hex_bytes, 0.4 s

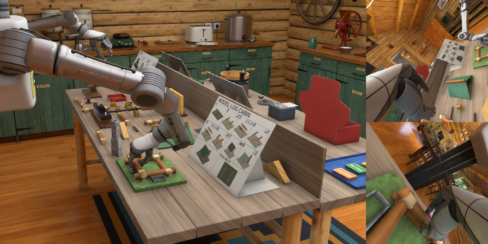R -181 680 1481, -27 90 35, -91 -12 -40, 13, tips 15 31 135, 16 71 135, 7 48 68, -11 46 61. L -382 332 2019, 40 91 10, -86 33 39, 21, tips 14 -25 134, 16 -77 135, 6 -47 81, -11 -44 71. Base. Camera 729, 0 32 95, 100 0 0

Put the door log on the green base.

7B381175980580080DDA77FD7DE8047FF82280480080080080080080070695CB9C69C6EB638CC2800800800800800800800800800800800800800800800
